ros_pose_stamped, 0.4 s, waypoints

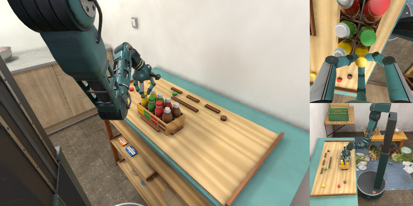R 317 343 138, 1 2 -100, -100 -3 -1, 23, tips 0 -19 150, 17 10 150, -18 10 150. Base. Camera 102 -350 577, 30 77 -57, 92 -39 -4
pose: {position: {x: 0.3170, y: 0.3427, z: 0.1378}, orientation: {x: -0.717, y: 0.697, z: 0.001, w: 0.010}}
gripper: {position: 0.0231}
thumb: {thumb_x: 0.0000, thumb_y: -0.0193, thumb_z: 0.1498}
index: {index_x: 0.0172, index_y: 0.0099, index_z: 0.1499}
middle: {middle_x: -0.0177, middle_y: 0.0102, middle_z: 0.1500}
base: {forward: 0.0000, left: 0.0000, turn_left: 0.000}

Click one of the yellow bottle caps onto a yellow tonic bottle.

pose: {position: {x: 0.3169, y: 0.3425, z: 0.1305}, orientation: {x: -0.717, y: 0.697, z: 0.001, w: 0.001}}
gripper: {position: 0.0415}
thumb: {thumb_x: 0.0000, thumb_y: 0.0206, thumb_z: 0.1191}
index: {index_x: -0.0292, index_y: -0.0168, index_z: 0.1004}
middle: {middle_x: 0.0286, middle_y: -0.0164, middle_z: 0.0996}
